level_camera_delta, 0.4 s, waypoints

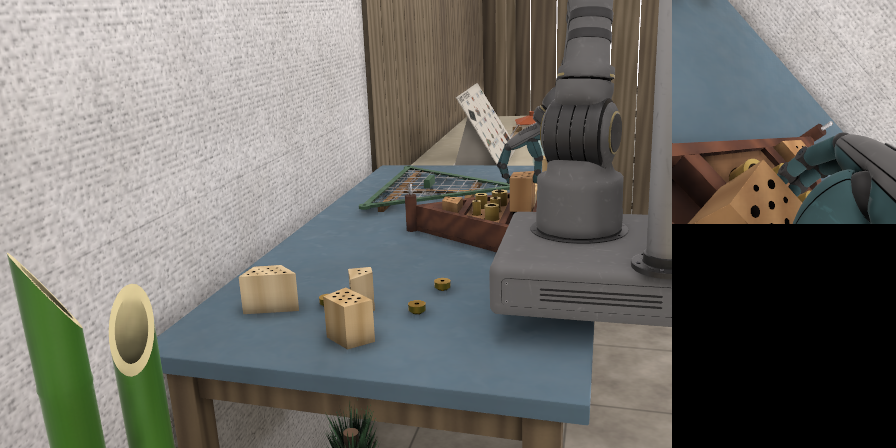R 357 355 1432, 1 100 0, -94 1 34, 37, tips 13 12 105, 20 62 105, 5 62 105. Base. Camera 491, -2 28 96, 100 8 0

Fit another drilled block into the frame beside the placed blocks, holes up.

R499503504502500500486t500524495i499489497m500488497 B500500500
